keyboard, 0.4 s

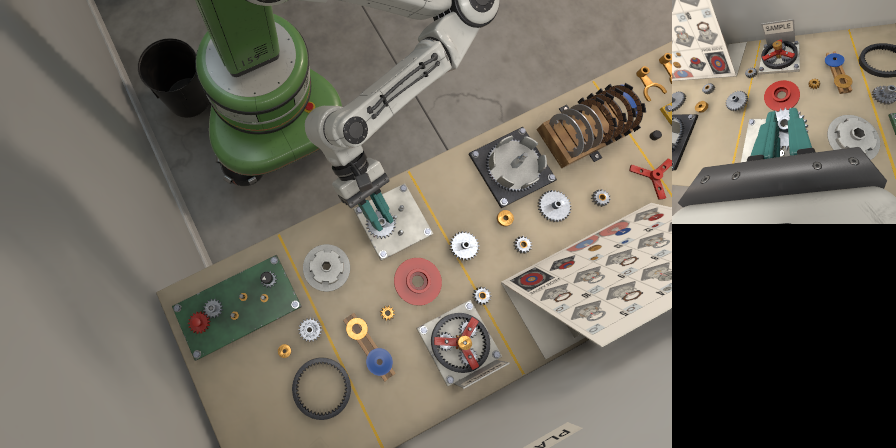R 98 924 217, 47 60 -64, -81 0 -59, 17. Camera 1073, 0 98 22, 100 -1 0

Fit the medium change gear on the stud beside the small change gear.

> a83 f4 s49 e9 x17
